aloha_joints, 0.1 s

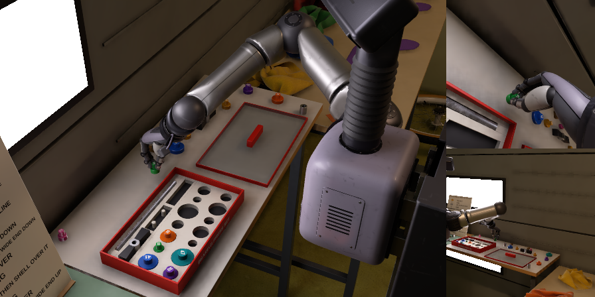R joints 112 40 55 112 58 60 -87, 528 -92 61, 0 1 -100, 99 -15 0, 5, tips 13 32 105, 20 49 106, 5 49 106, -9 34 52. Torso joints 809. Base. Camera -87 762 914, 36 -70 -61, -89 -46 0
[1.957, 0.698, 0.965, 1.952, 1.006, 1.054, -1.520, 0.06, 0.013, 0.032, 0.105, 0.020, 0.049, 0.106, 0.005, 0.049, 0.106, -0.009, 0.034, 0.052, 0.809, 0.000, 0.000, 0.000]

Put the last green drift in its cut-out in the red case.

[1.997, 0.654, 1.022, 2.132, 1.051, 1.302, -1.252, 0.00, 0.013, 0.039, 0.103, 0.019, 0.046, 0.105, 0.005, 0.044, 0.104, -0.009, 0.034, 0.050, 0.809, 0.000, 0.000, 0.000]
